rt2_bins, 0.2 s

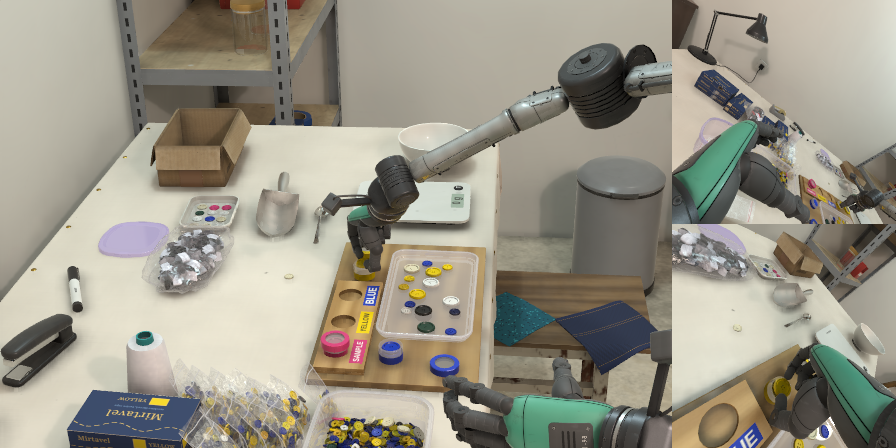R 562 -555 33, 1 1 -100, 34 -94 -1, 13, tips 17 27 106, 17 65 108, 6 45 65, -10 42 58, -22 41 52. L 436 117 274, 22 -96 -18, -97 -23 3, 96, tips 15 12 123, 21 -106 124, 4 -106 125, -13 -107 122, -28 -104 102. Camera 596 999 912, 1 -89 -46, -100 1 -4

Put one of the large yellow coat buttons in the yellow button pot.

0 128 128 128 128 128 130 255 128 128 128 128 129 128 128 128 128 128 128 128 128 128 128 128 128 128 128 128 128 0 128 128 128 128 128 128 128 128 128 128 128 128 128 128 128
